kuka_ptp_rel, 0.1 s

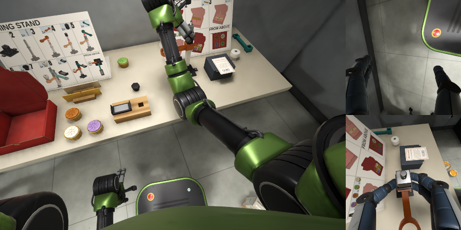R joints -18 54 86 -38 -99 156, 707 -183 1034, 3 -64 -77, -99 -10 4, 21, tips 0 -19 143, 12 19 146, -12 20 146. L joints 3 -43 129 0 -103 0, 213 227 563, 39 2 -92, -92 -5 -39, 126, tips 0 75 145, 12 -74 147, -12 -74 147. Torso joints 416. Camera 99 -11 1406, 50 -8 -86, -16 -99 0

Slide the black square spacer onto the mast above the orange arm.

R: GRIP(6.5)
R: SET_thumb({thumb_x 0.0, thumb_y -10.1, thumb_z 5.6})
R: SET_index({index_x 0.0, index_y 9.9, index_z 5.5})
R: SET_middle({middle_x 0.0, middle_y 9.9, middle_z 5.0})
